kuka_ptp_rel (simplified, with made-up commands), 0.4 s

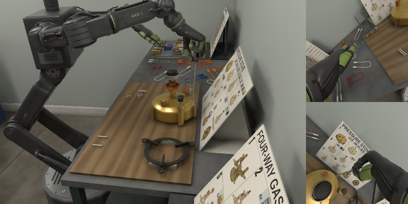R joints 107 49 -97 73 80 -64 28, 640 -340 277, 4 -3 -100, 100 -2 4, 0, tips 14 39 124, 23 50 125, 6 55 125, -10 42 56, -22 42 51. L joints 79 49 -71 126 59 -87 62, 440 140 185, -4 1 -100, -98 20 5, 30, tips 55 -104 74, 27 -144 97, 5 -153 102, -18 -145 97, -40 -123 85. Torso joints 379. Base. Camera 492 -1297 601, -2 89 -46, 100 -1 -5

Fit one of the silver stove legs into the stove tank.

R: PTP_REL {A1 -0.70, A2 0.32, A3 -0.07, A4 0.53, A5 -0.49, A6 0.67, A7 0.44}
L: GRIP(29.6)
